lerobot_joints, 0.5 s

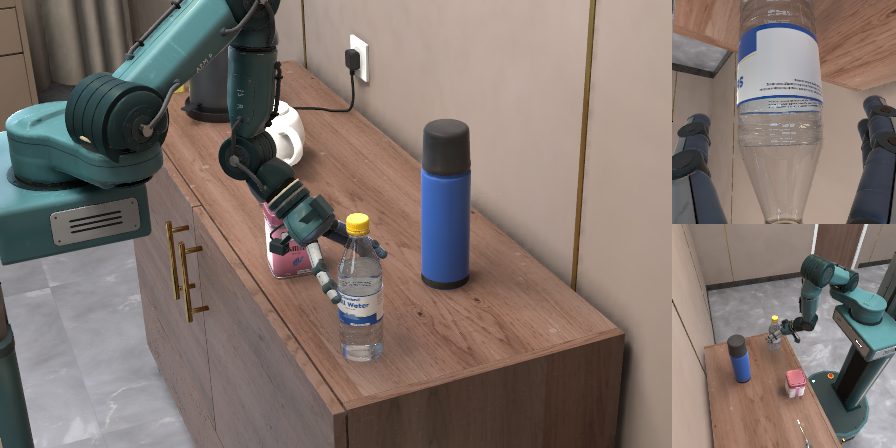R joints 64 -87 53 136 67 -50 -78, 416 -172 125, 46 -57 -68, 78 63 0, 106, tips 0 -63 122, 10 63 123, -10 63 123. Torso joints 778. Camera -95 -1437 899, 32 83 -45, 93 -38 -4
{"j1.pos": 63.6, "j2.pos": -87.2, "j3.pos": 53.2, "j4.pos": 136.0, "j5.pos": 66.7, "j6.pos": -50.1, "j7.pos": -78.3, "grip.pos": 100, "thumb_x.pos": 0.0, "thumb_y.pos": -63.1, "thumb_z.pos": 122.3, "index_x.pos": 9.7, "index_y.pos": 63.2, "index_z.pos": 122.8, "middle_x.pos": -9.7, "middle_y.pos": 63.1, "middle_z.pos": 122.7, "t1.pos": 777.7}

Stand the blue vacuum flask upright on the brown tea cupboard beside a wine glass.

{"j1.pos": 55.1, "j2.pos": -97.8, "j3.pos": 45.9, "j4.pos": 135.3, "j5.pos": 91.4, "j6.pos": -51.1, "j7.pos": -88.5, "grip.pos": 100, "thumb_x.pos": 0.0, "thumb_y.pos": -63.2, "thumb_z.pos": 122.3, "index_x.pos": 9.7, "index_y.pos": 62.8, "index_z.pos": 122.8, "middle_x.pos": -9.7, "middle_y.pos": 63.5, "middle_z.pos": 122.7, "t1.pos": 777.5}
